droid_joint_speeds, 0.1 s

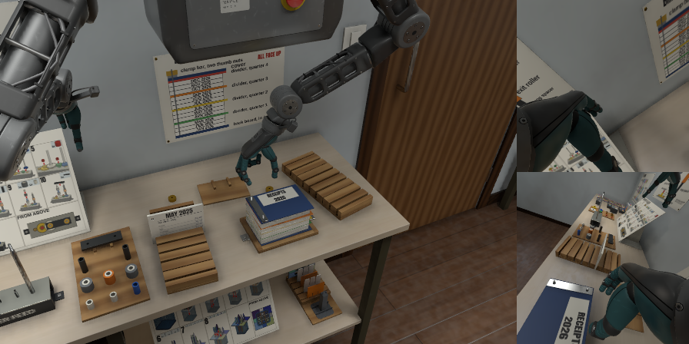R joints 17 49 -93 113 22 -35 10, 114 -91 145, -21 -11 -97, 26 95 -17, 59, tips 15 10 125, 24 82 125, 7 85 125, -10 41 66. L joints -54 35 13 134 18 -45 22, 284 348 295, 0 0 -100, -100 0 0, 96, tips 15 12 123, 21 -106 124, 4 -106 125, -13 -107 122. Torso joints 681. Base. Camera -777 295 915, 73 -31 -61, -39 -92 0

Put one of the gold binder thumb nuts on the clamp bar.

[-0.50, 0.24, 0.59, 0.02, -0.77, 0.29, 0.71, 0.58, 0.000, 0.028, -0.001, 0.000, -0.011, 0.000, 0.000, -0.041, 0.000, 0.000, 0.000, 0.000, 0.00, 0.00, 0.01, 0.00, 0.00, 0.00, 0.00, 0.00, 0.000, 0.000, 0.000, 0.000, 0.000, 0.000, 0.000, 0.000, 0.000, 0.000, 0.000, 0.000, 0.000, 0.000, 0.000, 0.00]
